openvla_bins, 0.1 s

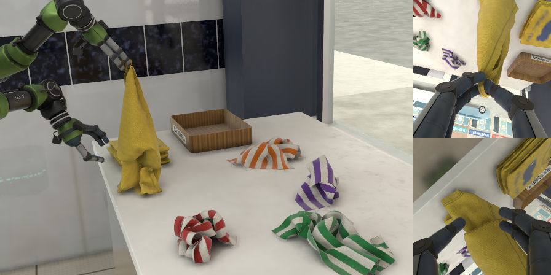R -326 38 1622, 65 48 59, -1 -77 64, 50, tips 0 -34 146, 12 33 147, -12 33 147. L -245 -217 1538, 64 68 35, -35 -14 93, 0, tips 0 6 146, 12 -3 147, -12 -6 148. Base. Camera 644, -5 -95 -30

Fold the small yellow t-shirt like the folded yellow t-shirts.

128 128 128 128 128 128 101 128 128 128 128 128 128 128 128 128 129 128 128 124 123 114 0 128 128 128 128 128 128 128 128 128 128 128 128
